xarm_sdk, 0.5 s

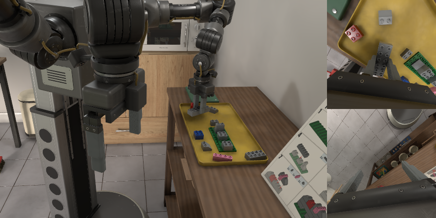R 429 -467 322, 0 0 -100, 0 100 0, 110. L 391 242 52, 0 0 -100, 83 -56 0, 31. Base. Camera 646 -823 603, -32 83 -46, 92 38 4
right.set_servo_cartesian([428.6, -467.4, 322.1, -180.0, 0.0, 180.0])
right.set_gripper_position(850)
left.set_servo_cartesian([390.6, 241.6, 52.1, 179.7, 0.1, 56.0])
left.set_gripper_position(236)
base.move(0.0, 0.0, 0.0)

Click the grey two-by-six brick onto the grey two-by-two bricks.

right.set_servo_cartesian([428.7, -468.2, 321.8, -180.0, 0.0, 180.0])
left.set_servo_cartesian([474.3, 156.4, 87.8, 179.9, -0.2, 93.5])
left.set_gripper_position(0)
